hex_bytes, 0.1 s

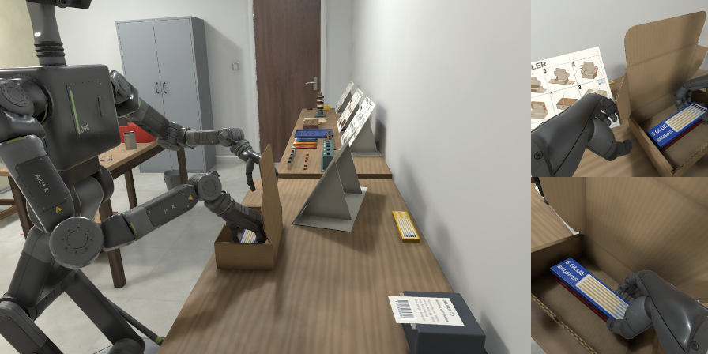R -69 488 917, -2 98 22, 100 1 8, 42, tips 15 16 124, 21 74 125, 4 71 125, -13 68 121, -28 69 109. L -31 405 1135, 5 87 -49, -93 21 29, 46, tips 15 -17 124, 21 -80 126, 4 -77 125, -13 -75 122, -27 -78 109. Base. Camera 535, -1 31 95, 100 4 0

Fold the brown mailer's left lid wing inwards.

800800800800800800B7C80080D8008008008008008008008008008008008008008997F783498876C840D8E80D7767CE7FD84E7EC8008297F3800800800800800800800800800
